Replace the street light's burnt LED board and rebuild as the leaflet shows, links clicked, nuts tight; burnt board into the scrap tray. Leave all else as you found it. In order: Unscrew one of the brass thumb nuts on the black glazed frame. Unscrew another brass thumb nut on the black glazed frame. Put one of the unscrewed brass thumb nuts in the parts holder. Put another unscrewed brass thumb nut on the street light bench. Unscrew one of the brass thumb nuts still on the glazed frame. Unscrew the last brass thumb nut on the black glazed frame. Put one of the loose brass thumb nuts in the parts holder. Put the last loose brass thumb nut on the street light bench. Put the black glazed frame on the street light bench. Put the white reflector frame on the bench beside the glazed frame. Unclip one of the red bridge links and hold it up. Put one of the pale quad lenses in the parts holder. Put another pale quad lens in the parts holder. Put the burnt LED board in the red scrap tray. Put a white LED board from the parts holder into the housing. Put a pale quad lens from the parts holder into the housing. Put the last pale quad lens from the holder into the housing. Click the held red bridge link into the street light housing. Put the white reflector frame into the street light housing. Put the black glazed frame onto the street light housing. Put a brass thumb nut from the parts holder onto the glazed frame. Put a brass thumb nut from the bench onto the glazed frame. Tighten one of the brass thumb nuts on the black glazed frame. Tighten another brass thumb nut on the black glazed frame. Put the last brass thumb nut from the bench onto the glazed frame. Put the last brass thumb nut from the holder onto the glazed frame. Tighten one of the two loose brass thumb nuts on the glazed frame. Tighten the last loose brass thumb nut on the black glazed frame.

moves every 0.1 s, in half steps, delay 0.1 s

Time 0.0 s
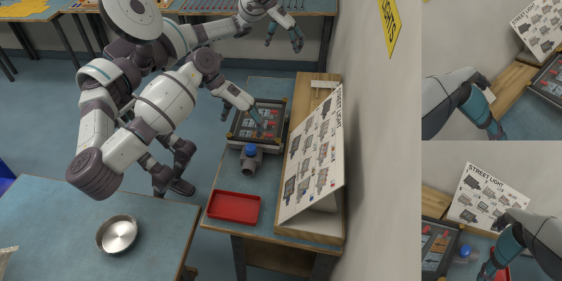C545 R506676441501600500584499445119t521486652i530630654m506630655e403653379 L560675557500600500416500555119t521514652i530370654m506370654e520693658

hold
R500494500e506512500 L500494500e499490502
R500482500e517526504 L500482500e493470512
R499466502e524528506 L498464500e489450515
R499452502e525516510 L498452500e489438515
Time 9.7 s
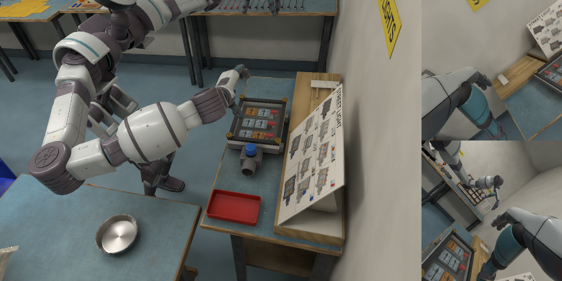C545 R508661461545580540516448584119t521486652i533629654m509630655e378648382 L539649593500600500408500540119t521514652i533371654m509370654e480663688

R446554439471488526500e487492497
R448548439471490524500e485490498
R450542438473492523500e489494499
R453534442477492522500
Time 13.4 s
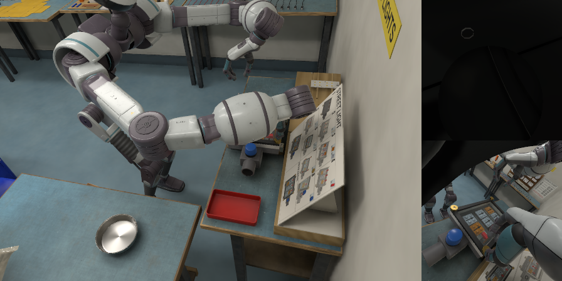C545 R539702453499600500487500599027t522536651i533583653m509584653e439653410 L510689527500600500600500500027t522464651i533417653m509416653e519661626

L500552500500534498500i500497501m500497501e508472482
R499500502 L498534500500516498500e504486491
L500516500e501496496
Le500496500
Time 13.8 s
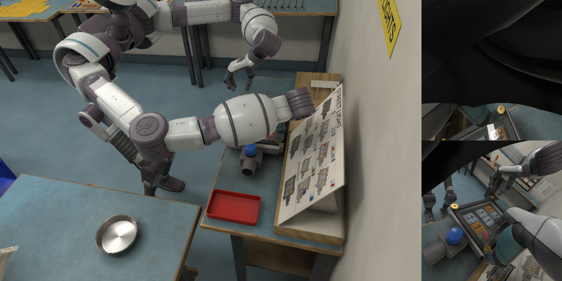C545 R539702453500600500487500599039t521528653i534588654m509588655e439653410 L510702527500600500596500472039t521471653i533412655m509412655e520656623

L500500500500500500500
hold
R500502500 L500502500
R502516501 L500518502e500492506
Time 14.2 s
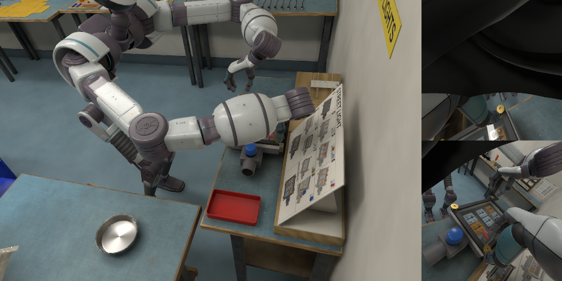C545 R539702453500600500487500599040t521528653i534588654m509588655e439653410 L510702527500600500596500472040t521472653i533411655m509412655e520655623

R507532504 L503534505e500484508
R507538504500498500500 L503538505500498500500e500492506
R505532503 L503534503
R502526500 L500528502
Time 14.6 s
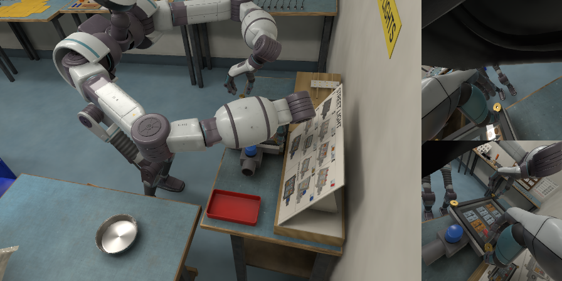C545 R540708454500600500486500599040t521528653i534588654m509588655e440656411 L510708527500600500596500473040t521472653i533411655m509412655e520654624

R500522500 L500524502500500500500
R500520500 L500522500
R500520500 L500520500
L500514500
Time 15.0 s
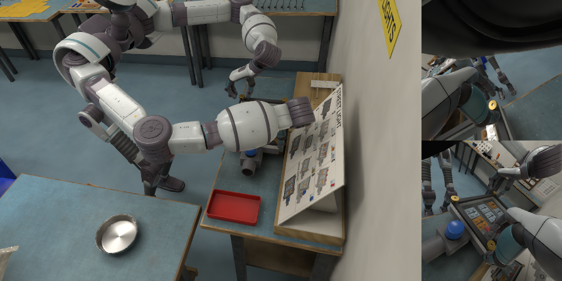C545 R540712454500600500486500599040t521528653i534588654m509588654e440658412 L510713528500600500596500473040t521472653i533411655m509412655e520656624

R501516498
hold
Rm500503502
R501514496t500503500i500499500m500502502 L502510500t500497500i500503500m500502500
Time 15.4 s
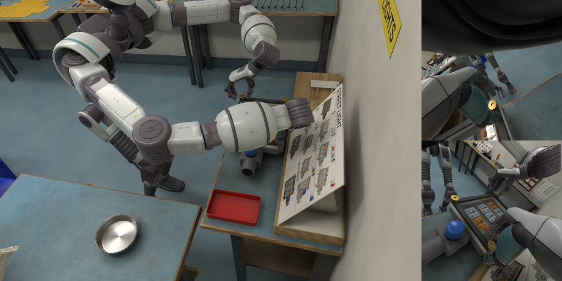C545 R540712454501600501486499599039t521528653i534588654m509587653e440658412 L510714528501600500596499473040t521472653i533411655m509412655e520657624

R501506496498500500500t500506500i500496501m500498502 L504504499t500494500i500506500m500505500
R500496494 L504500499i500506500m500505500
R500496494t500505500i500495500m500497501 L502498500501498504500i500507500m500505500
R501498496t500505500i500493500m500495500 Lt500495500i500507500m500505500
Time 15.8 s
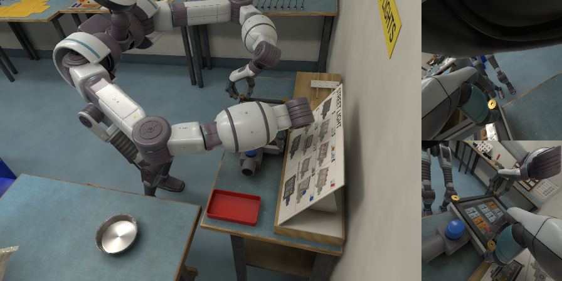C545 R540712454501600501485499599033t521532653i534585655m509586655e439658411 L511714528501600500596499473033t521469653i533416655m509416655e520657624

R500498500i500493500m500494500 Lt500496500i500507500m500505500
R500498500500498500500t500504500i500494500 Lt500496500i500507500m500505500
Rt500504500i499493500m500495500 L500500500500498500500t501500500i500507500m500505500
R500500500500498500500t500505500i500493500m500494500 Li500502500m500505500
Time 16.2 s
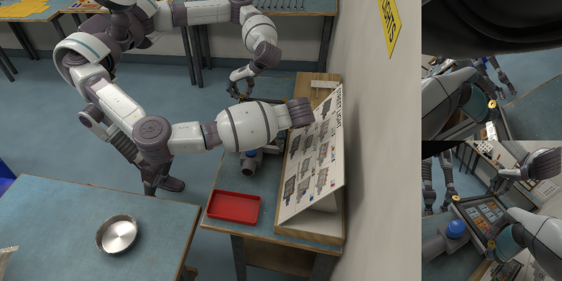C545 R540712453501600500485500599022t521537653i534578655m509580655e440658411 L511713528500600500596500474022t521465654i534424655m509422655e520657624

Rt500500499i500498500 Li500501499m500506500
Rt501508498i499495498m500496498 Lt500498500i500503499m500501500
Rt502517494i498492496m500494496 L502502500500498500500t501489498i499509498m500503498
R502502500500498500500t502519495m500494496 Lt501481495i498512497m499507496
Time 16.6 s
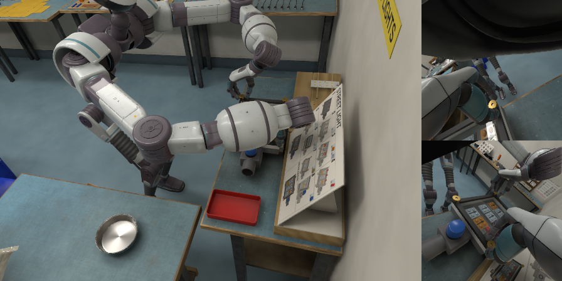C545 R540712453501600500484500599017t521538653i534574655m509577655e440658411 L511713528500600500597500475020t521466654i534426655m509425655e520657624

Ri498491497m500493497 Lt502475492i497515495m499511495
R500498500500490500500 L500500500500492500500m499511495
R500500500500450500500t501519494i498489497m499492497 L500500500500458500500t502479494m499510496e491496537
R500500502498408500500t501516495i498490497 L500500500500418500500t502483495i498512496m499508497
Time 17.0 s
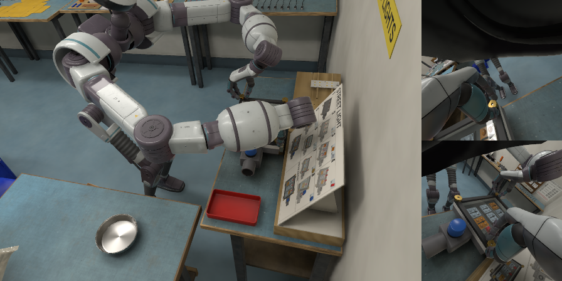C545 R540712453501600501477500597016t521540653i534574655m509578654e441658412 L511714528500600501598500481016t521463653i534427655m509426654e520657625

R501500504498386500500t502517495 L500500502500398500500e468498596
R501500504496382501500t503519494i498489496m500490496e575464586 L500500502498396500500t504481495i497513496m500508497
R500500502496392501500t502522493i498488496e559438570 L500500500498406499500t504479494m500510496
R500500502496404501500t502524492m500490496e542420553 L500500500498416499500t505477493i496514495m500511495
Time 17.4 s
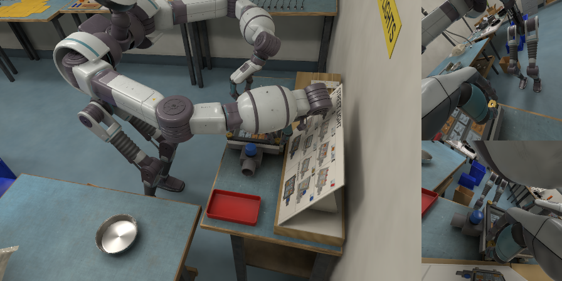C545 R540712453502600502414500551015t522539653i534574655m508576654e456653427 L511714528500600502587499549015t520462653i535428655m508426654e515656642

R500500500496408501500m500491496e529424540 L500502500498420499500
R498500500496404501500e518424531 L500502500498416499500
R498500500496402501500e508410525 L500502500498414499500
R498500499498402500500e497414511 L500502502498420499500
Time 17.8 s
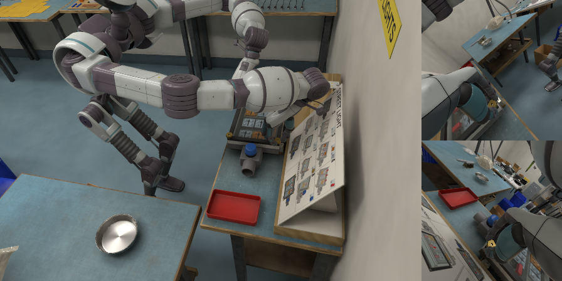C545 R540712454501600501401501486015t522539653i534573655m509576654e462638436 L511713528499600502544499590014t520463653i534429655m509427654e507653657

R496500499498404500500 L500502502498426499500
R497502497498404500500 L502502501500428498500
R497502497498402500500 L504502499499428496500e483520523
R495502497498406500500e465452466 L506502500499432496500e486550510
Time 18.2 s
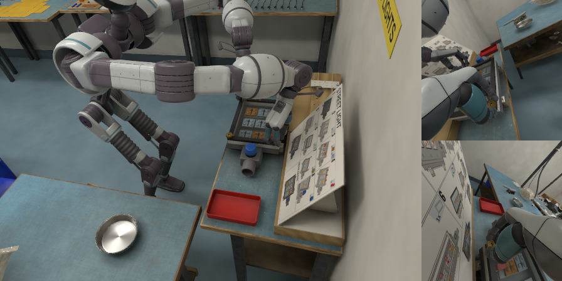C545 R541712454500600501434501425015t522539653i534573655m509575654e460624436 L510713528499600501492499600014t519462653i534429655m509425654e502651666

R495502497500440500500 L502502501499456496500
R495502497500478500500 L502504501
hold
R497502497
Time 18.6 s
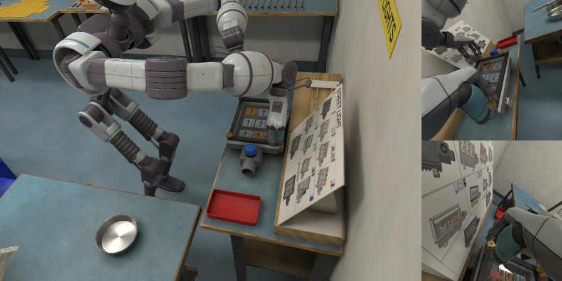C545 R540712454500600500464500407015t523539653i534573655m509575654e456618432 L510713527500600500467500594014t520462653i534429655m509426654e501657667

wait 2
Rt500512497i499494498m500496499 Lt503488497i499507498m500506498
Rt500501500i500499500m500499500 Lt500499500i500500501m500501500
Rt500499500i500501500m500501500 Lt500501500i500499500m500499500
L502504501
Rt500501500i500501500m500502500 Lt500500499i499499499m500499499
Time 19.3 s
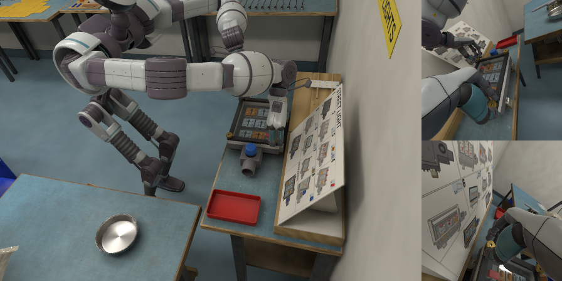C545 R540711454500600500464500407018t523536654i535574655m509575654e456618431 L510713527500600499467501594017t521464653i535428656m509425655e501657667

Rt500501499i500502500m500502500 Lt500501500i499499500m500499500
Rt499497499i500506500m500505500 Lt500504500i499495500m500495500
Rt499494499i499511500m500509501 Lt500508500i500487499m500490500
Rt498490499i499512500m500511501 Lt501510500i500481498m500487500
Rt499493500 Lt501507500i499481498m500491500
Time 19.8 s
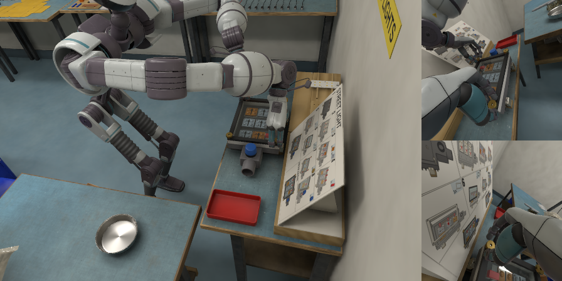C545 R540712453500600500464500407025t523534653i534578655m509579654e455618431 L510713527500600500467500594023t520467653i534425655m509422654e500657667

R500500500m500504500 Lt501502500i499486498m500496500
Rt500500501 Lt500499500i499494500
Rt500502500 Lt500498500i500504501m500501500
Li501507502
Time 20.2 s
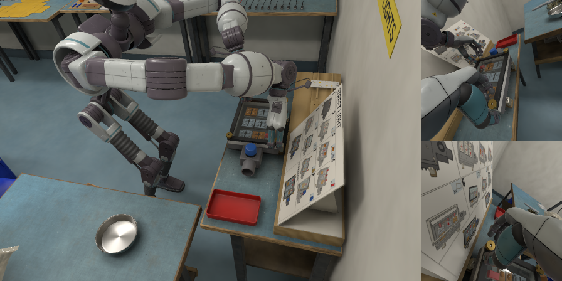C545 R540712453500600500464500407042t521526653i533588655m509589655e455618431 L511713528500600500467500594046t521474653i533404653m509411654e501657667

Li501507501
Li501506500
Li500506500
R500500500 Li500507500
